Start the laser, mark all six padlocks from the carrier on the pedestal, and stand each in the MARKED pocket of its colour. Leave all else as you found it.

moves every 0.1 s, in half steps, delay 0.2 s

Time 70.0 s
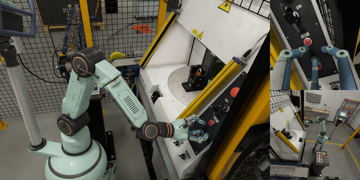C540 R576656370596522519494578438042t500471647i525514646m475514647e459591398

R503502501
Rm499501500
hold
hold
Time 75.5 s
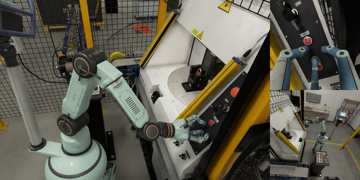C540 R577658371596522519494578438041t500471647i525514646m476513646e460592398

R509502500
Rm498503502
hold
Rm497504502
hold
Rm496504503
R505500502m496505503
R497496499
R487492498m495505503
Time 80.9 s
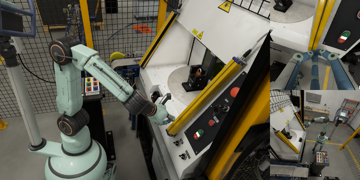C540 R543664393562574527515523404000t500494648i508505647m492504648e433587414

R476518544475480513500
R477518546474478511500
R479516550474476507500
R479518554475476504500
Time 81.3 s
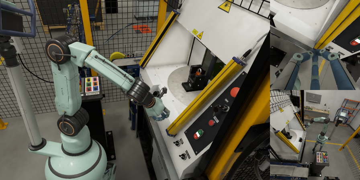C540 R538668401550584520527506404000t500494647i507505647m493504648e428587416

R481518558475474500500
R483516559476474497500t500504497m505497496
R484516560478474493500
R486516559479474491500
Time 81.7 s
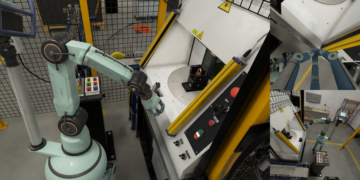C540 R533672413546588511545488411000t500494647i507505647m493504648e423587416

R486516559480472488500m505497497
R488514558482472487500
R488516558482472487500t500504498
R488516558482472487500
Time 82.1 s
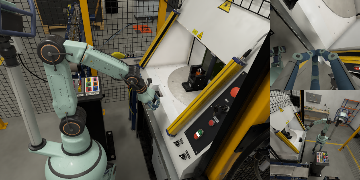C540 R530676426551586507560470426000t500494647i507505647m493505647e419587413

R488516558482474487500
R488516558482472487500
R488516558481472485500
R488516558479472486500
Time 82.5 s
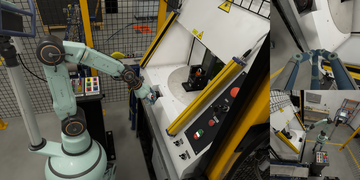C540 R528679439559581506569454445000t500494647i507505647m493505647e420586411

R489516560480472488500
R489518560482472487500m505498497
R488518558482472487500m505498498
R489516556482472487500t500503498
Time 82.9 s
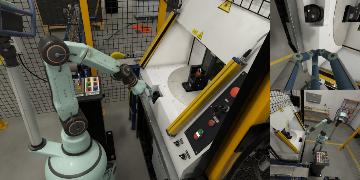C540 R526682452566575506573439468000t500494647i507505647m493505647e424586412

R490514557481470485500
R490516557481470485500
R500524556482474487500
R511534555485476488500
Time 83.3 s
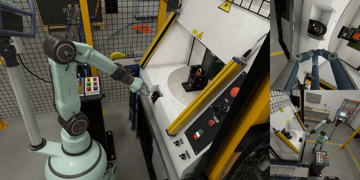C540 R524686465572569511570429493000t500494646i507505647m493505647e429587416

R529544541489482492500
R544550527493490495500
R549550515
R546544510
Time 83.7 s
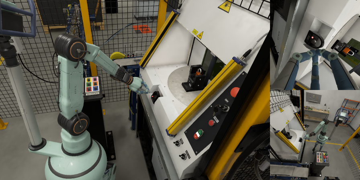C540 R528694476575565514564424512000t500494646i507505647m493505647e440591427

R537534505m504498497
R527526504
R520518503
R514514501
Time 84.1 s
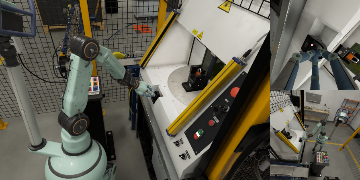C540 R537703478575564515563424513000t500494646i507505647m493505647e449595435

hold
R507504501
R495492498t500502499
R479478495i496498498m503499499
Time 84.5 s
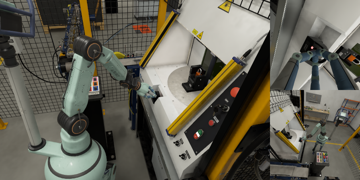C540 R538704479575564515563423513000t500495646i507505647m494505646e450596436

R467460493502498499500
R460446494501498497500
R458438493500500496500m504498498
R461430495502502495500
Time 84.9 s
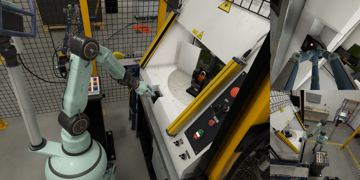C540 R533698477576563516562423513000t500494646i507505647m493505647e442591429

R474422498501500493500
R492420502502500490500
R515424508502500490500
R533428512502500490500
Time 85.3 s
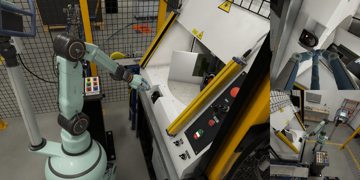C540 R526682477579559516558419512000t500494646i507505647m493505647e431587418

R541434513502500490500
R538442512502500490500
R527456508503500492500
R519472506502500495500
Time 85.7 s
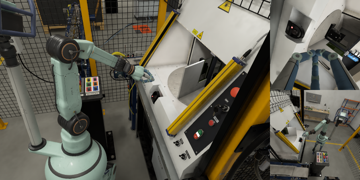C540 R533666479583553517552415511000t500494646i507505647m493505647e429587416

R511484503
hold
hold
hold
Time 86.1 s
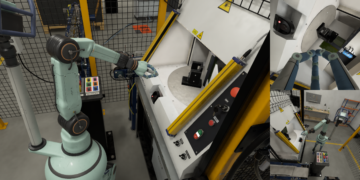C540 R537661480584551517550414510000t500494646i507505647m493505647e430587416

hold
hold
hold
hold
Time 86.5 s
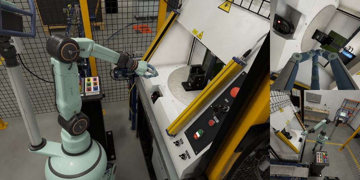C540 R537661480585551517549414510000t500494646i507505647m493505647e430587416

hold
hold
hold
Rm505497498
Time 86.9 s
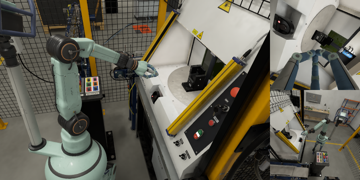C540 R537661480585550517549414510000t500494646i507505647m493505647e430587416

hold
hold
hold
hold
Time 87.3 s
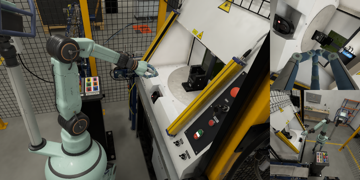C540 R537661480585550517549414510000t500494646i507505647m493505647e430587416

hold
hold
Rt500503498
hold
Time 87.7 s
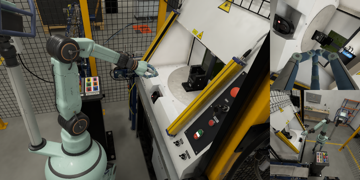C540 R537661480585550517549414510000t500494646i507505647m493505647e430587416

hold
hold
hold
hold
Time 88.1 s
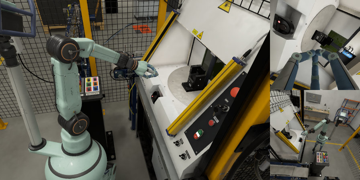C540 R537661480585550517549414510000t500493646i507505647m494505647e430587416

hold
hold
hold
hold
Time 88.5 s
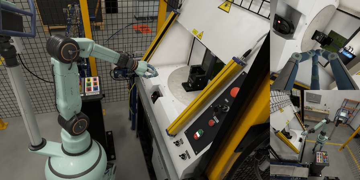C540 R537661480585550517549414510000t500493646i507505647m494505647e430587416

hold
hold
hold
Ri496497498
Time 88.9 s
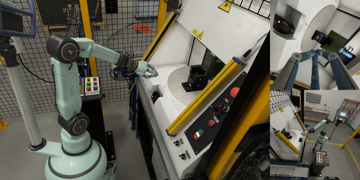C540 R537661480585550517549414510000t500493646i507505647m494505647e430587416

hold
hold
hold
hold
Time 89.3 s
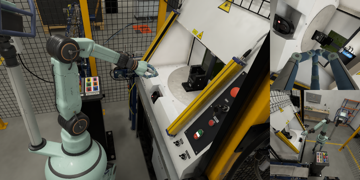C540 R537661480585550517549414510000t500493646i507504647m494504647e430587416

hold
hold
hold
hold
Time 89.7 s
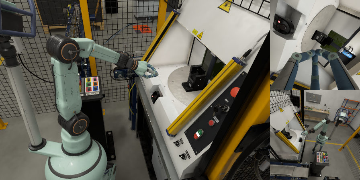C540 R537661480585550517549414510000t500493646i507504647m494504647e430587416

hold
hold
hold
hold
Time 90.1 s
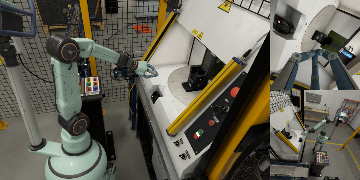C540 R537661480585550517549414510000t500493646i507504647m494504647e430587416

hold
hold
hold
hold
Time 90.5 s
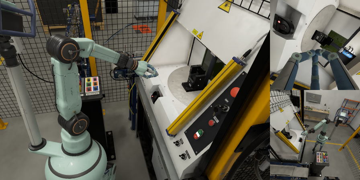C540 R537661480585550517549414510000t500493646i507504647m494504647e430587416

hold
hold
hold
Ri495497497
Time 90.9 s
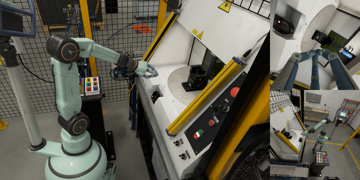C540 R537661480585550517549414510000t500493646i507504647m494504647e430587416

hold
hold
Rm504498498
hold
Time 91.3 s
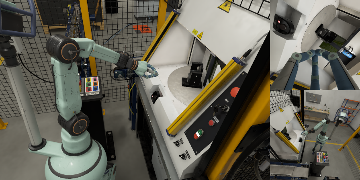C540 R537661480585550517549414510000t500493646i507504647m494504647e430587416

hold
hold
hold
hold
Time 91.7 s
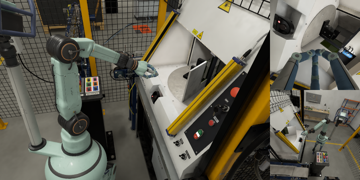C540 R537661480585550517549414510000t500493646i507504647m493504647e430587416

hold
hold
hold
hold
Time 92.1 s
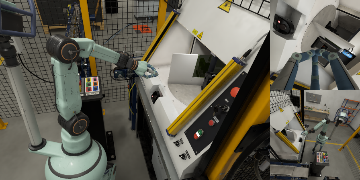C540 R537661480585550517549414510000t500493646i507504647m493504647e430587416

hold
hold
Ri496498498
hold
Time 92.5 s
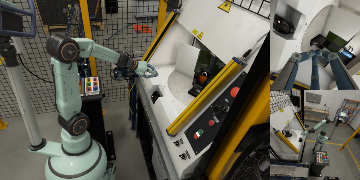C540 R537661480585550517549414510000t500493646i507504647m493504647e430587416

hold
hold
Rt500503498
hold
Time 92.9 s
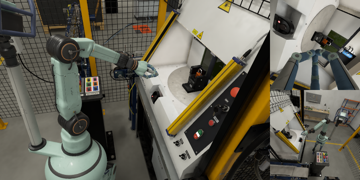C540 R537661480585550517549414510000t500493646i507504647m493504647e430587416

hold
hold
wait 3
R518500504
R540498508t500498500i500500499m500501499
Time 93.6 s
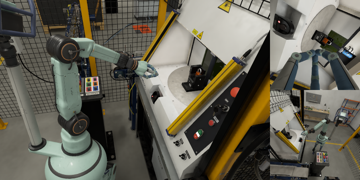C540 R537661480585550517549414510000t500493646i507504647m493504647e430587416

R563496512t500489501i507504500m492505500
R576494516t500483500i511507500m487508500
R589492519501500497500t500486500i511506500
R596490519
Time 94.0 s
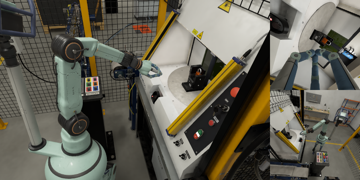C540 R547660482584551517550414510008t500487646i510506646m490507646e437589422

R597490521t500498500
R600490522m499500500
R597490521t500501500
R599490520
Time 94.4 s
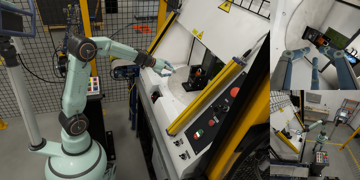C540 R568658487585550517549414510030t500476646i519511646m481512647e451594431

R602490521
R599490520
R593494519t500501500
R582498518
